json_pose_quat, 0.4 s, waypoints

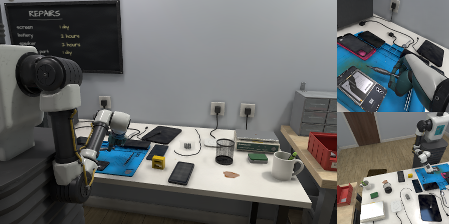R 372 -151 51, -6 35 -93, 99 16 -1, 0, tips 17 36 106, 19 54 108, 7 45 63, -10 42 56, -22 42 51. Camera -560 -607 543, 94 18 -29, 19 -98 1
{"arm": {"position": [0.372, -0.151, 0.051], "rotation": [0.141, -0.640, -0.747, -0.116], "gripper": 0.000, "thumb": [0.017, 0.036, 0.106], "index": [0.019, 0.054, 0.108], "middle": [0.007, 0.045, 0.063], "ring": [-0.010, 0.042, 0.056], "little": [-0.022, 0.042, 0.051]}}

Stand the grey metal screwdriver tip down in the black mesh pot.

{"arm": {"position": [0.393, -0.278, 0.136], "rotation": [0.032, -0.680, -0.733, 0.007], "thumb": [0.018, 0.041, 0.103], "index": [0.020, 0.049, 0.105]}}
